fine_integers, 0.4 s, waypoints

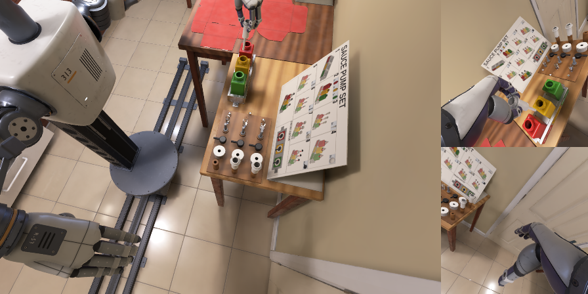R 431 -396 1194, 0 0 -100, 100 0 0, 96, tips 15 -12 123, 21 106 124, 4 106 125, -13 107 122, -28 104 102. L 567 332 1091, 6 -3 -100, -86 50 -7, 16, tips 16 -33 124, 24 -64 125, 6 -63 125, -10 -43 56, -22 -42 51. Base. Camera 656 -356 1626, -12 38 -92, 97 23 -3
43081,-39621,119351,-22198,-22216,-30,9600,1497,-1205,12306,2110,10566,12424,396,10633,12532,-1253,10668,12163,-2813,10436,10223,56734,33164,109104,-15503,26879,-923,1551,1561,-3261,12420,2371,-6372,12541,605,-6252,12521,-1002,-4286,5603,-2193,-4173,5105,0,0,0

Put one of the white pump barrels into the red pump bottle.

43045,-39639,119376,-22204,-22219,-8,9600,1492,-1200,12307,2112,10562,12425,393,10631,12533,-1256,10666,12164,-2815,10434,10224,56694,37754,108300,-15445,26785,-1011,101,1618,-4602,12006,2267,-5724,12377,544,-5500,12237,-1011,-4310,5580,-2158,-4178,5118,0,0,0
